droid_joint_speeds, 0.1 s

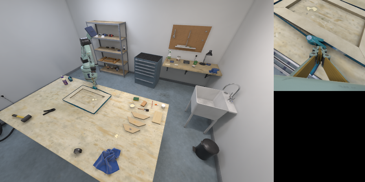R joints -10 42 144 -145 39 6, 652 -16 972, 49 -28 -83, -50 -87 0, 0. Torso joints 241. Base. Camera 2428 -66 2171, -65 38 -66, 51 86 0

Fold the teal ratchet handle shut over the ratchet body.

[-0.08, -0.24, -0.04, 0.38, -0.26, -0.39, 0.77, 0.000, 0.000, 0.000, 0.00]
